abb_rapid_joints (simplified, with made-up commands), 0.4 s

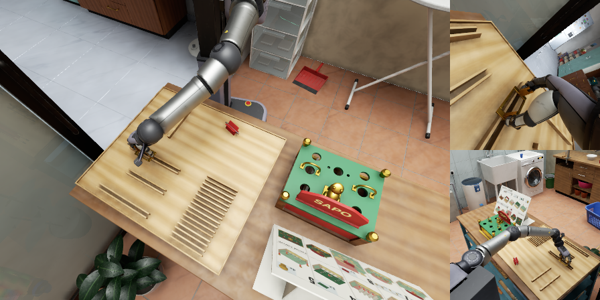R joints 106 86 -79 47 32 -61 82, -194 -660 49, 0 0 -100, -96 27 0, 61, tips 12 2 105, 20 76 105, 5 76 105, -8 34 52. Torso joints 745. Base. Camera 202 -961 748, -14 46 -88, 97 24 -3
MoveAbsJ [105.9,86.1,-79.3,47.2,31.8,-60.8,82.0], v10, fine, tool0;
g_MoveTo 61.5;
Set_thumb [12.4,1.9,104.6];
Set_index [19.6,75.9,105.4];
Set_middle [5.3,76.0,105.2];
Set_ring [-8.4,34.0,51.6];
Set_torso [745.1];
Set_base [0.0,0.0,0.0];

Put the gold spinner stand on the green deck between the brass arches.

MoveAbsJ [102.1,82.5,-88.4,51.2,44.4,-66.8,74.5], v100, fine, tool0;
g_MoveTo 46.8;
Set_thumb [12.6,15.6,104.5];
Set_index [19.1,70.2,105.5];
Set_middle [5.3,68.9,104.4];
Set_ring [-8.4,34.5,48.7];
Set_base [0.0,0.1,0.0];
